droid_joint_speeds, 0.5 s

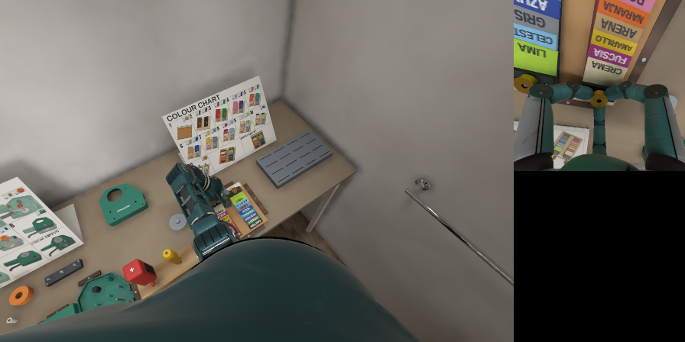R joints -41 27 59 -36 -95 -77, 445 237 31, -2 4 -100, -46 88 5, 21, tips 0 -19 136, 16 9 136, -16 9 136. Torso joints 831. Base. Head 9 57. Camera 98 11 852, 53 8 -84, 15 -99 0

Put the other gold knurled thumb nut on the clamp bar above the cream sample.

[0.20, 0.52, -1.00, 0.93, -0.39, 2.05, 0.96, 0.000, 0.002, 0.000, -0.002, -0.002, -0.001, 0.000, 0.000, 0.000, 0.000, 0.000, 0.000, 0.000, 0.00, 0.00]
